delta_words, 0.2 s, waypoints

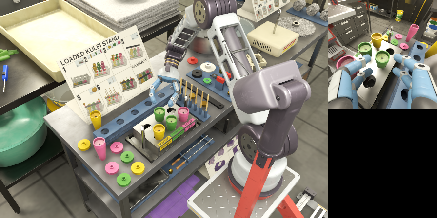R -3 863 923, -23 57 -79, -97 -8 23, 51, tips 18 -33 147, 18 34 147, -18 33 147, -18 -33 146. Camera 992, 0 70 71, 100 0 0

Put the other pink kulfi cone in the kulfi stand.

R right 1 up 3 away 2 close 1t500500500i500500500m500500500r500500500
